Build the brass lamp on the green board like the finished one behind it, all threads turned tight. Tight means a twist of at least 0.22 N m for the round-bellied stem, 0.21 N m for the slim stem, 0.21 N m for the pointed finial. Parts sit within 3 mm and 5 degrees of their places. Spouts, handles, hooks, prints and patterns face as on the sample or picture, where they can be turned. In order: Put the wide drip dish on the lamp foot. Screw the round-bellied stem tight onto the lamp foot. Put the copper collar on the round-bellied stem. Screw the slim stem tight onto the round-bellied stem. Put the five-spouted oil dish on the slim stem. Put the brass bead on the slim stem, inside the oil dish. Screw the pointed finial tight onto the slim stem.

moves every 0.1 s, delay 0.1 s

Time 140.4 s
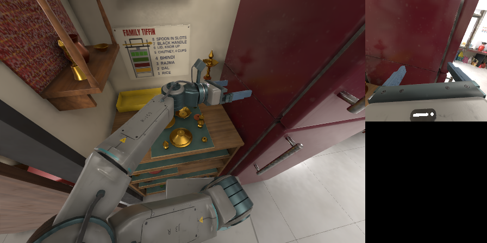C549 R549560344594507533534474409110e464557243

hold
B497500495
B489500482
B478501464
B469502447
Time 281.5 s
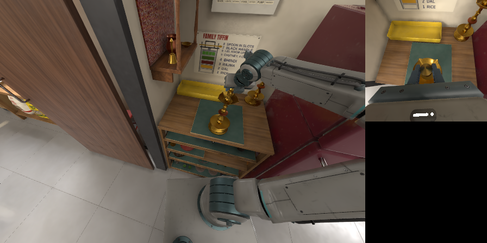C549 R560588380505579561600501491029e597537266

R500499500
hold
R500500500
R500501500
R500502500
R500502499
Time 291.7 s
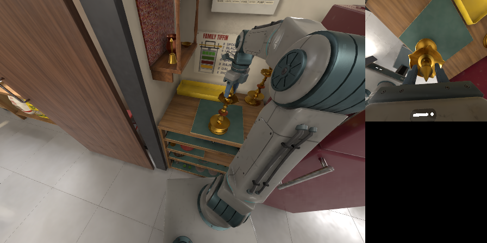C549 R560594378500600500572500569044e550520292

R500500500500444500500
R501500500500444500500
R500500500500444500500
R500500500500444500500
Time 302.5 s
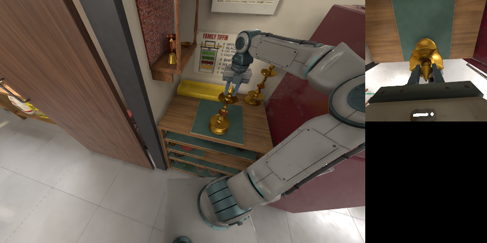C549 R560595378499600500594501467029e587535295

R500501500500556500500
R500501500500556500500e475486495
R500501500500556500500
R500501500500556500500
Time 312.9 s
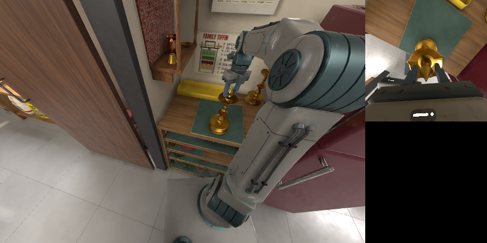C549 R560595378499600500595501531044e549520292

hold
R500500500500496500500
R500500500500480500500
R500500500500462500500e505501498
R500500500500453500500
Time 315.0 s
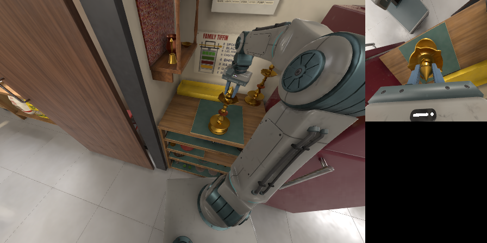C549 R560595378499600500421499561029e554521291

R500500500500504500500
R500500500500522500500
R500500500500542500500
R500500500500552500500
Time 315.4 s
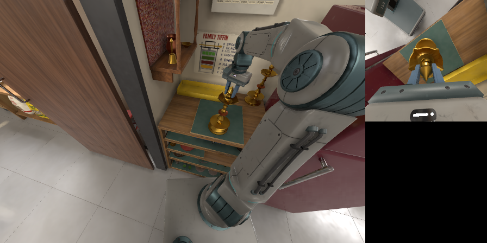C549 R560595378499600500436499577029e554521291

R500500500500553500500e498500501
R500500500500553500500
R500500500500553500500
R500500500500553500500
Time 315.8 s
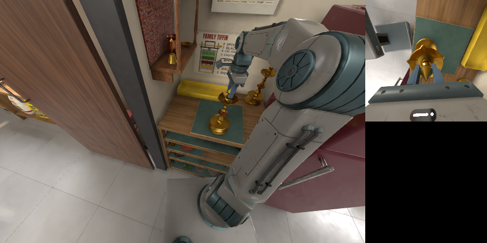C549 R560595378499600500510500600029e552520292

R500500500500552500500
R500500500500543500500
R500500500500532500500
R500500500500523500500
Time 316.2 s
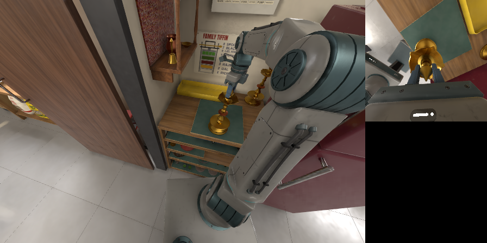C549 R560595378500600500571500571029e550520292

R500500500500517500500
R500500500500512500500
R500500500500509500500
hold
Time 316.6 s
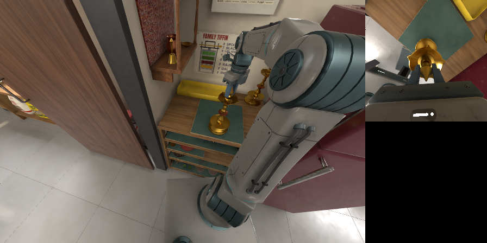C549 R560595378500600500584500554029e550520292

R500500500500503500500
hold
hold
R500500500500501500514
hold
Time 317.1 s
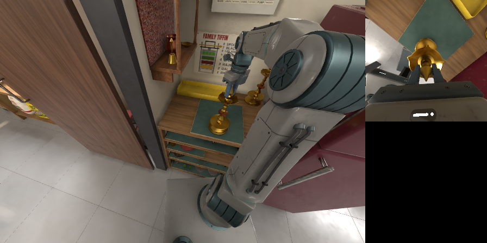C549 R560595378500600500586500552029e549520292

hold
hold
R500498500
R500494500
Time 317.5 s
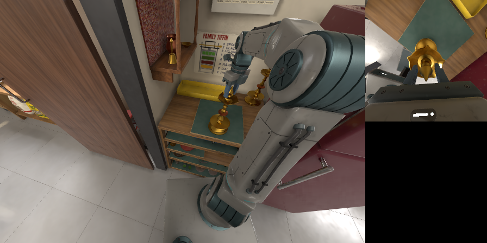C549 R560595378500600500586500551043e549520292

R500486500
R500478500
R504472499500500500505
R510468499
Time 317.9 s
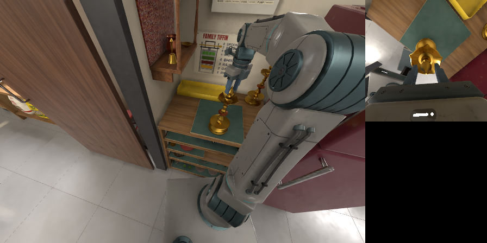C549 R560588378500600500586500551043e549520291

R521470497500500500520
R533478496e511502500
R541486495500500500518
R543494495
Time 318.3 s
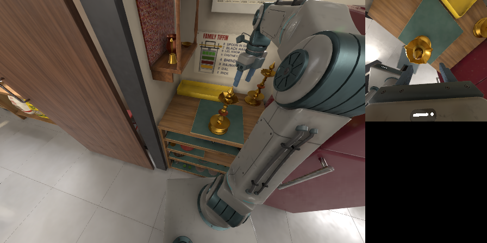C549 R571577377500600500586500551083e551520291

R535498496500500500503
R524500497
R514500498
hold
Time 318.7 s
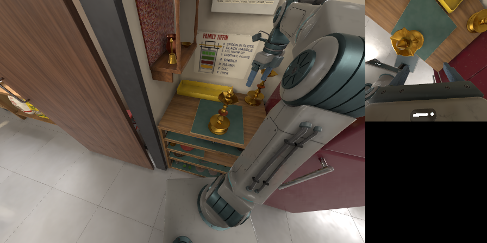C549 R585576376499600500586500551090e555521292

R500500501
R499500501
hold
hold
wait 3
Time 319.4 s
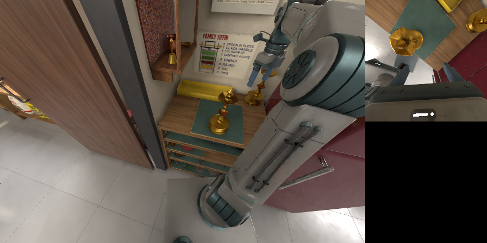C549 R585576376500600500586500551090e556521292

hold
hold
R501500500
hold
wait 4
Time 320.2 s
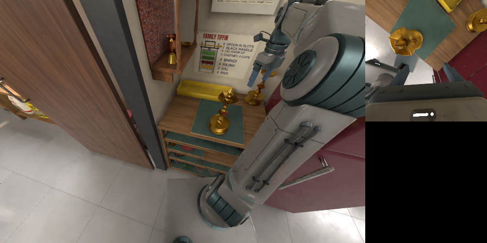C549 R585576376500600500586500551090e556521292

done
